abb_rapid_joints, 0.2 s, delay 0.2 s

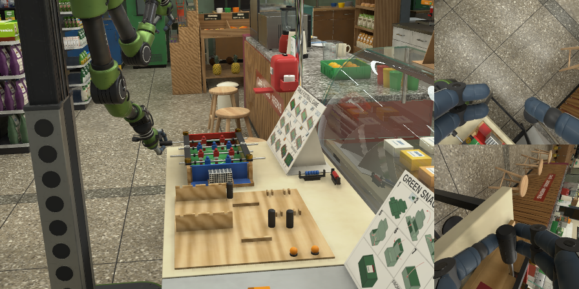R joints -78 12 55 -18 -47 15, 254 326 868, 38 80 -46, 0 50 87, 16, tips 0 -17 145, 12 16 146, -12 16 147. L joints 65 27 121 2 -103 150, 266 706 1303, -22 26 -94, 76 65 0, 36, tips 0 27 129, 12 -26 130, -12 -26 131. Torso joints 822. Base. Camera 340 -1879 1559, 6 95 -31, 100 -8 -4
T_ROB_R: MoveAbsJ [-77.5,11.5,54.9,-17.7,-46.7,14.9], vmax, fine, tool0;
T_ROB_R: g_MoveTo 16.0;
T_ROB_R: Set_thumb [0.0,-16.8,144.9];
T_ROB_R: Set_index [11.5,16.3,146.4];
T_ROB_R: Set_middle [-11.5,16.1,146.6];
T_ROB_L: MoveAbsJ [64.6,26.7,120.8,1.6,-103.3,149.7], vmax, fine, tool0;
T_ROB_L: g_MoveTo 36.1;
T_ROB_L: Set_thumb [0.0,27.4,129.2];
T_ROB_L: Set_index [11.5,-25.8,130.4];
T_ROB_L: Set_middle [-11.5,-25.8,130.7];
Set_torso [822.0];
Set_base [0.0,0.0,0.0];

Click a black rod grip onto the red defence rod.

T_ROB_R: MoveAbsJ [-76.0,12.0,54.2,-17.1,-46.2,13.1], vmax, fine, tool0;
T_ROB_R: g_MoveTo 1.0;
T_ROB_R: Set_thumb [0.0,-3.8,140.0];
T_ROB_R: Set_index [11.5,5.4,142.4];
T_ROB_R: Set_middle [-11.5,5.2,142.6];
T_ROB_L: g_MoveTo 35.8;
T_ROB_L: Set_thumb [0.0,27.5,129.1];
T_ROB_L: Set_index [11.5,-25.9,130.3];
T_ROB_L: Set_middle [-11.5,-25.8,130.0];
